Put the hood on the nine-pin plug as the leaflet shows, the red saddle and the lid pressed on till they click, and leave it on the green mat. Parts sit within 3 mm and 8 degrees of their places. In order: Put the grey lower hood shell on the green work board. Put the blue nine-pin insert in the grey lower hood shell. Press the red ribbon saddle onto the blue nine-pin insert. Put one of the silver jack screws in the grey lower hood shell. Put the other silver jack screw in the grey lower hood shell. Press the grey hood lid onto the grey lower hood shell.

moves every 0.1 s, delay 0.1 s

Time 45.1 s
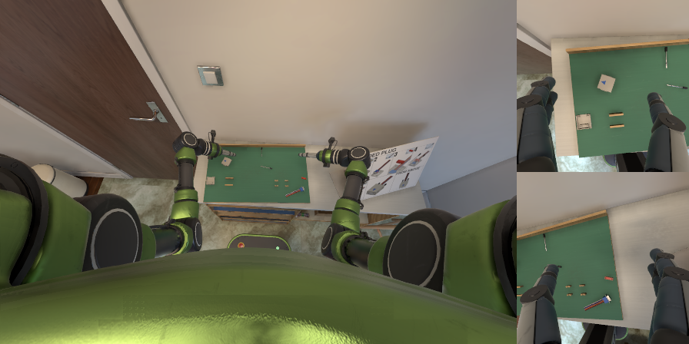C567 R567714361483589543597522493126t500425646i512574647m488574647e560654257 L449714368506591541598502482126t500575645i512426647m488426647e442654263

R500499499 L500499499
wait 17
R499500498501499498500t500501500i500499500m500499500 L499501498t500499500i500501500m500501500
R496505491504494490500t500509500i500491500m500491500 L495506492503499501500t500491500i500509500m500509500
R492512482507487479500t500512500i500488500m500488500 L491512485506498502500t500488500i500512500m500512500
R488517473510477470500t500511499i500489499m500489499 L486517477510496502500t500489500i500511500m500511500
R486518469512469466500t500510499i500490499m500490499 L483521472511495502500t500489500i500511500m500511500
R487518468510463466500t500511500i500489500m500489500 L481523470510494502500t500489500i500511500m500511500
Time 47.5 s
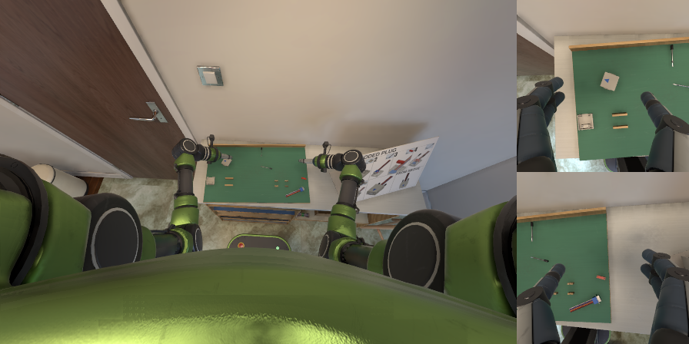C567 R565718356494588547600503507107t500437646i512562647m488562647e556655250 L447718364504589546599504484109t500564646i512438647m488438647e442655256

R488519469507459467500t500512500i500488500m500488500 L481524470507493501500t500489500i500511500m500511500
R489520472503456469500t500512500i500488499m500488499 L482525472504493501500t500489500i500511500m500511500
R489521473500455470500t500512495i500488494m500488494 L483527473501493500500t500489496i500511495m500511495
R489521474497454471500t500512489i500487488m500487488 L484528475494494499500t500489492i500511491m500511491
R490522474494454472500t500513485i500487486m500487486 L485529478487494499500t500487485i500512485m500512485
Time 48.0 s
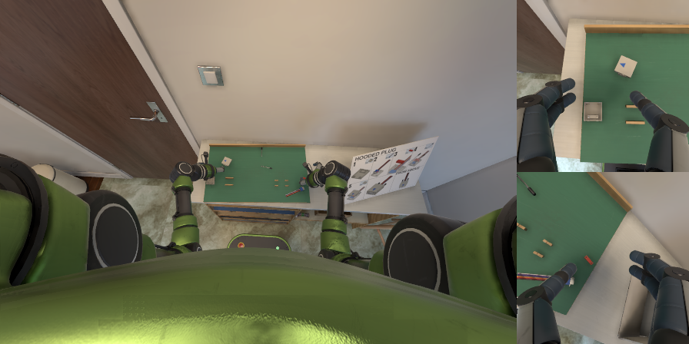C567 R560726344503582557567456559071t500455644i512543645m488543645e553655240 L439728353498584554600507494074t500546645i512455646m488455646e446655244

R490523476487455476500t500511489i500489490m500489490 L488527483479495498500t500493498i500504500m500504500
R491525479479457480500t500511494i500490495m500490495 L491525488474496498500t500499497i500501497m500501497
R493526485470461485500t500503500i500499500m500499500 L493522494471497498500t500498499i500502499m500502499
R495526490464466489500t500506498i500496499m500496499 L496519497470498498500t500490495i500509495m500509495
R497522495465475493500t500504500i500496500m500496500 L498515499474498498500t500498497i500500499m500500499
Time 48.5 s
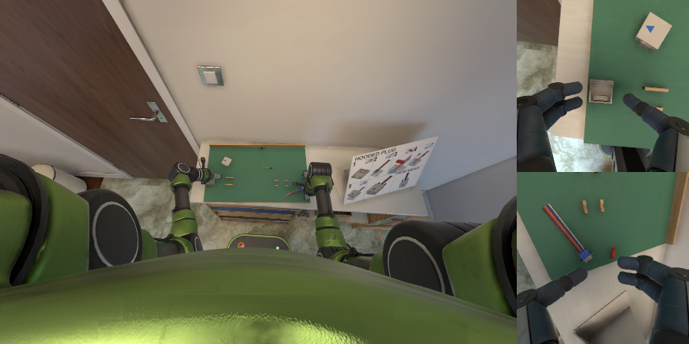C567 R556737334499592539499461592037t500472630i512526631m488526631e554655246 L434740345497596528600503500053t500535635i512466636m488466636e443655254

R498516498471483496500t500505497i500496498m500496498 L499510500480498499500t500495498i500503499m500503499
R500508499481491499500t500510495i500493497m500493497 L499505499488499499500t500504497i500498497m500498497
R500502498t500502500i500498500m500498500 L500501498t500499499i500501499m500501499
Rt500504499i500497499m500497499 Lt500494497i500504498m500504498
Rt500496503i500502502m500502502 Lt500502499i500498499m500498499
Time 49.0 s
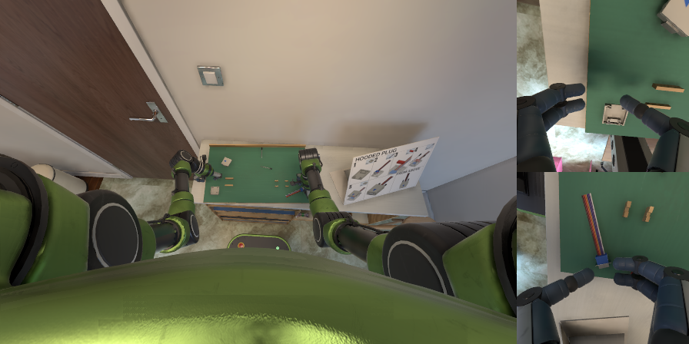C567 R555744331499600502473498596022t500481627i512520629m488520629e553652268 L433745343499600500600501501045t500531631i512469633m488469633e439653267

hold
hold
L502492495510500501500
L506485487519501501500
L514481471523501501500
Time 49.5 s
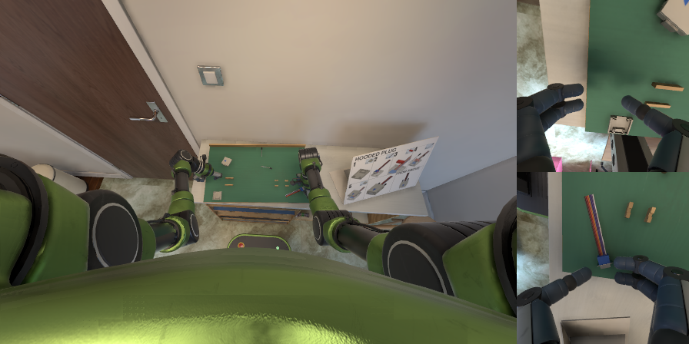C567 R555744332499600501473499596028t500477629i512522631m488522631e553652269 L433745344499600503600501501048t500533630i512467632m488467632e439654266

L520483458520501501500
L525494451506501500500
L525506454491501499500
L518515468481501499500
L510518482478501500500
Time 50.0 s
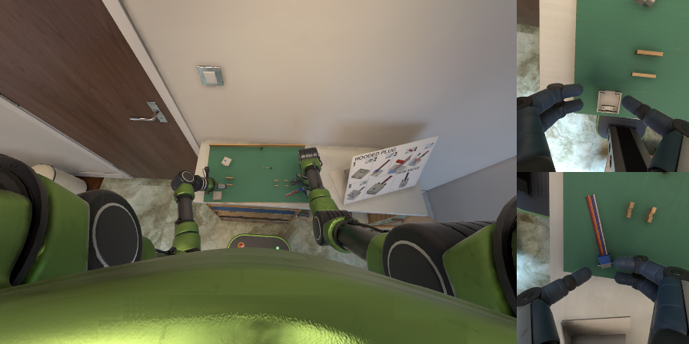C567 R555744332499600501473499596028t500477629i512522631m488522631e553652271 L441740329498598520600502500049t500533630i512467632m488467632e447654241

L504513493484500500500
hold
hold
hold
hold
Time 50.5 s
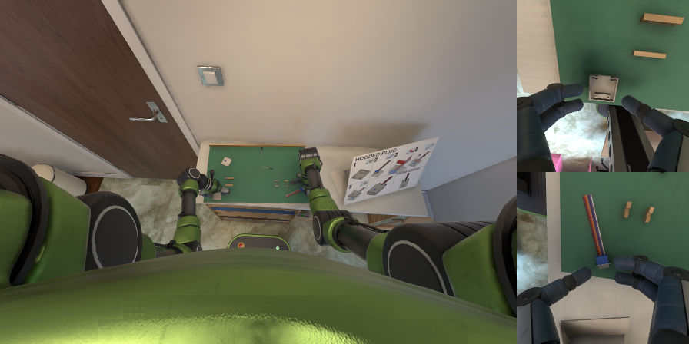C567 R555744331499600501473499596028t500477629i512522631m488522631e553652269 L444745323499600500600501500049t500533630i512467632m488467632e445655246

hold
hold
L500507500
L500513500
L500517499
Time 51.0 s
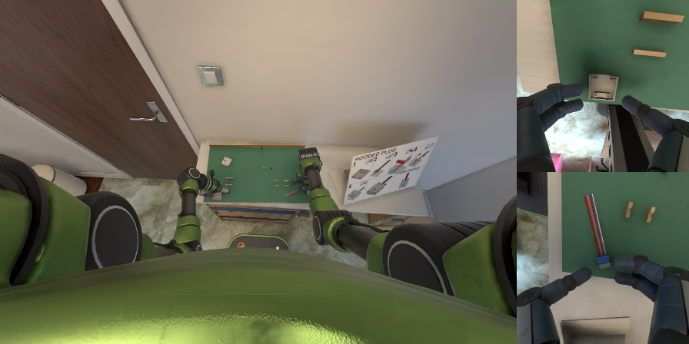C567 R555744332499600501473499596028t500477629i512522631m488522631e553652270 L444746324499600500600501500049t500533630i512467632m488467632e445655247

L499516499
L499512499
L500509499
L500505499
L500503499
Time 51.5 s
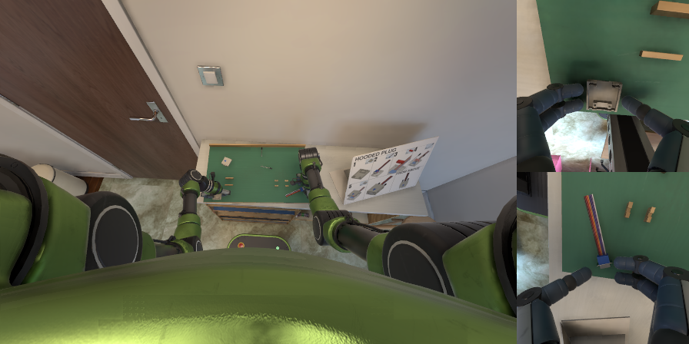C567 R555744332499600501473499596028t500477629i512522631m488522631e553652270 L444752324499600500600501500049t500533630i512467632m488467632e444655250

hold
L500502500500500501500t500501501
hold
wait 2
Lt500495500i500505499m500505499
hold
